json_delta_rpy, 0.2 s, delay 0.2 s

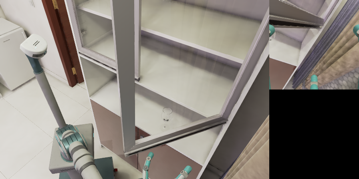R 532 -428 479, 76 65 -1, 65 -76 0, 184, tips 0 -106 179, 91 53 179, -91 53 179. Camera 337 -738 1269, 11 71 -70, 99 -16 -1

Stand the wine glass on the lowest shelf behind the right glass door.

{"arm": {"position": {"x": 1.4, "y": 3.6, "z": -19.6}, "rotation": {"roll": -1.2, "pitch": -0.8, "yaw": 0.3}, "grip": 0.89, "thumb": {"thumb_x": 0.0, "thumb_y": 5.0, "thumb_z": -0.3}, "index": {"index_x": -5.5, "index_y": -3.0, "index_z": -0.2}, "middle": {"middle_x": 5.5, "middle_y": -3.0, "middle_z": -0.2}}}
